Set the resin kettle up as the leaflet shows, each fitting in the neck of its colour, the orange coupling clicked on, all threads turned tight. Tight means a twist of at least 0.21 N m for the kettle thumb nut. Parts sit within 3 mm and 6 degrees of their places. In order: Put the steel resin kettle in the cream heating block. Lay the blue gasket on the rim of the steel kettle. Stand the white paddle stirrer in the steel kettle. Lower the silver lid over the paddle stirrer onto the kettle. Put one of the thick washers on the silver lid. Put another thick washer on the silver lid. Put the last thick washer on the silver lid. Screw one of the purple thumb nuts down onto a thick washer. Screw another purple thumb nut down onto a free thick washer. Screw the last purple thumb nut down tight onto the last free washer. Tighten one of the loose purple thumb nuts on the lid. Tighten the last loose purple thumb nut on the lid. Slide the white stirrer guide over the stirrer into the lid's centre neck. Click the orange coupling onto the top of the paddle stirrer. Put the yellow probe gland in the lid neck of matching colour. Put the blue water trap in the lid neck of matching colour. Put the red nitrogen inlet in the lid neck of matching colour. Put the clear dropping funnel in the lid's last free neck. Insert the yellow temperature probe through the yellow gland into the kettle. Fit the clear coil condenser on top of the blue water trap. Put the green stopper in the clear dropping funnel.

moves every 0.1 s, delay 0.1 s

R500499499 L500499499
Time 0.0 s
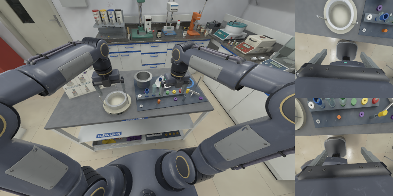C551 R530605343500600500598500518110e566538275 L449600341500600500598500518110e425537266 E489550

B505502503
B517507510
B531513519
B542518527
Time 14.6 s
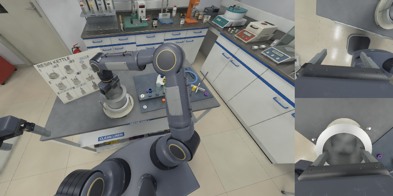C555 R441630348499600500549500587101e513550322 L388599271500600500593500537110e415544197 E478555

R501511499e499505506
R501515500
R501514500
R502510499
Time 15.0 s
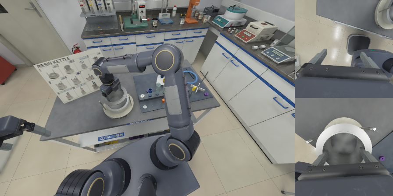C555 R441637348499600500549500587101e512553324 L388599271500600500593500537110e414544197 E478555

R502506499
R501502499
hold
R502500499
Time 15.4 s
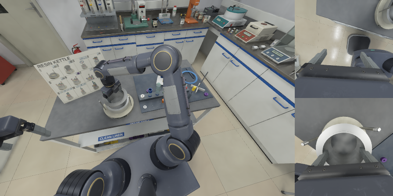C555 R441639348499600500549500587101e512553325 L388599271500600500593500537110e414544197 E478555

hold
R502500499500500500487
hold
hold
hold
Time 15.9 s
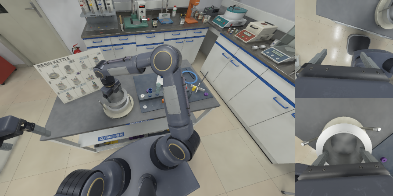C555 R441639348499600500549500587088e512553325 L388599271500600500593500537110e414544197 E478555

hold
hold
R501485500
R502471500500500500460
R507467502500500500460
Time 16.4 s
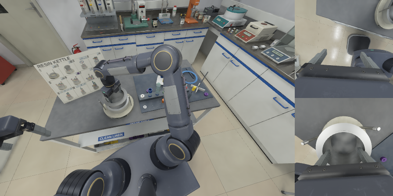C555 R442635348499600500550500587081e513551323 L388599271500600500593500537110e414544197 E478555

R514471505500501500460
R528481512500504500468
R541491519500505500500
R548497523500506500500
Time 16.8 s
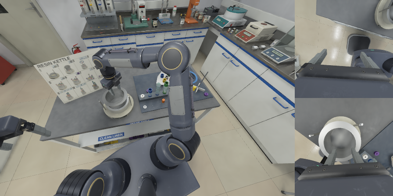C555 R450625352499600501553500585037e522548321 L388599271500600500593500537110e414544197 E478555

R551498524500506500500
R551498523500506500500
R550498523500506500500
R551497523500506500500
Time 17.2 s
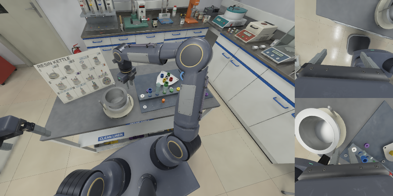C555 R471625362499600501560500580028e535545318 L388598271500600500593500537110e414544197 E478555

R551497524500506499500
R551498524500506499500
R550498523500506500500
R551497523500506500500
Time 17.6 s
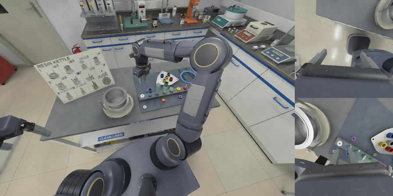C555 R493624372499600500567500574028e545544315 L388599271500600500593500537110e414544197 E478555

R550497523500506500500
R551499524500506499500
R548501522500506499500
R550506523500506500500e514508506
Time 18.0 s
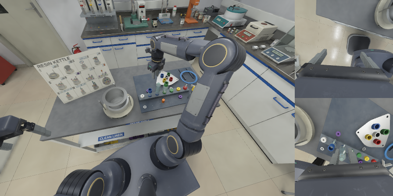C555 R514623382499600500573500568028e550545315 L388598271500600500593500537110e414544197 E478555

R548511522500506500500
R548517522500506500500
R546520521501505499500
R546521521501505499500
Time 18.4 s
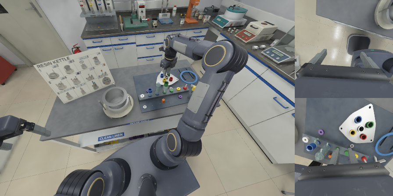C555 R535629392499600499579501561028e555550320 L388598271500600500593500537110e414544197 E478555

R546520522501506500500
R546521521500506500500
R546521520500505500500
R545520521500505500500
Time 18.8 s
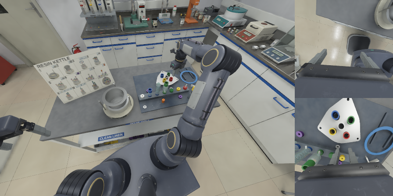C555 R555639402499600499584501555028e560558328 L388598271500600500593500537110e414544197 E478555

R544520521501506499500
R539518518501505499500
R530513513501504500500
R516506506
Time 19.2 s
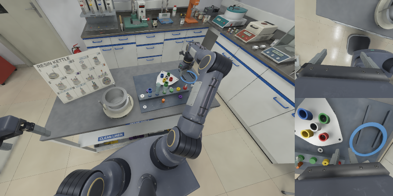C555 R573647410500600500587501548028e564570335 L388598271500600500593500537110e414544197 E478555

hold
hold
hold
hold
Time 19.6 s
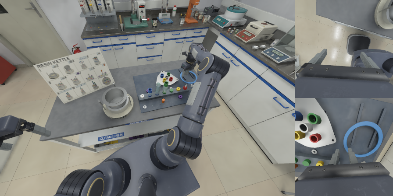C555 R575648411499600500588500547028e564570336 L388598271500600500593500537110e414544197 E478555

hold
R499499500
hold
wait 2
R502498497500495499500
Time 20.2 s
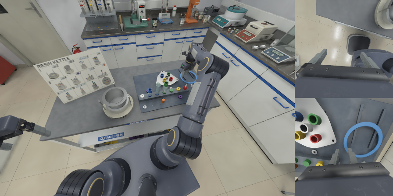C555 R575648411500600500588500547028e564570336 L388598271500600500593500537110e414544197 E478555

R505496496501490499500
R508495495501485499500
R509495494501483499500
R509495494502482499500
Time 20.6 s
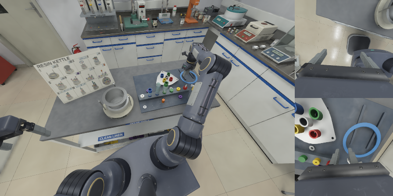C555 R577647410501600501579499562028e566569334 L388598271500600500593500537110e414544197 E478555

R510495493502482500500
R510496494502482500500
R510497494502482499500
R510498493502481499500
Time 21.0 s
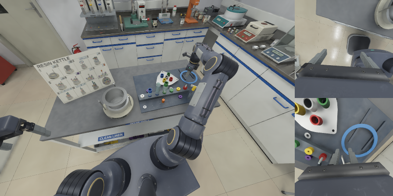C555 R582645407501600504559496581028e569566330 L388598271500600500593500537110e414544197 E478555

R510498493501481500500
R510499494501482500500
R509500494502482500500
R508500494502484500500
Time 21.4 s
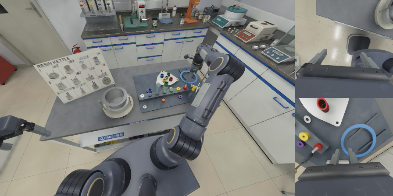C555 R586645405500600506534494594028e572565327 L388598271500600500593500537110e414544197 E478555

R507500495502488500500
R504500497501494500500
R501500498500498500500
R499499499
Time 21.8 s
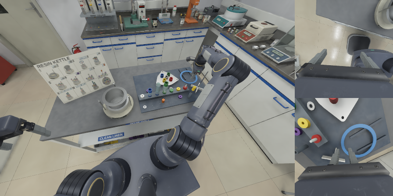C555 R588646404499600508520492598028e574565325 L388598271500600500593500537110e414544197 E478555

hold
R500501499
R500512499
R499525498
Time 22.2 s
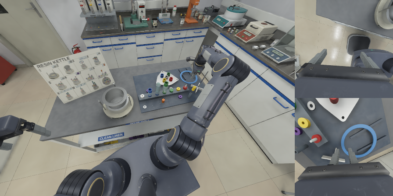C555 R588647404499600508520493598028e574566326 L388598271500600500593500537110e414544197 E478555

R499533499501500500500
R500534499e507513506
R501527499e506512505
R500517499e503508504
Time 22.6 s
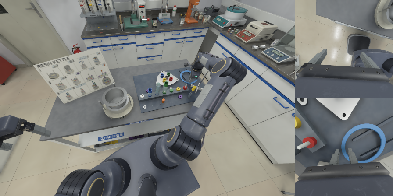C555 R588661404498600508520492598028e577571328 L388598271500600500593500537110e414544197 E478555

R500508499e501504502
Re500501501
hold
R499498499500500500472
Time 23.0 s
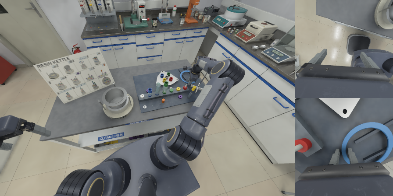C555 R588664404499600508520492598028e577572329 L388598271500600500593500537110e414544197 E478555

hold
hold
hold
hold
hold
